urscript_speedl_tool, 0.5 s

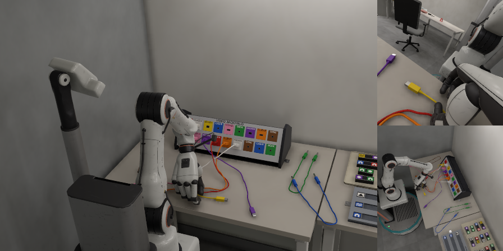R -36 1175 1461, 20 98 -9, -21 -4 -98, 14, tips 25 41 155, 24 91 156, 9 61 105, -14 57 93, -30 55 85. Base. Camera 1178, -3 50 87, 100 7 0

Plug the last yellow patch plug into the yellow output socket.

speedl(in_tool([0.003, 0.001, -0.015, 0.00, 0.00, 0.00]), a=5)
rq_move(230)
set_thumb([0.000, 0.000, 0.000])
set_index([0.000, 0.000, 0.000])
set_middle([0.000, 0.000, 0.000])
set_ring([0.000, 0.000, 0.000])
set_little([0.000, 0.000, 0.000])
set_base([0.000, 0.000, 0.000])
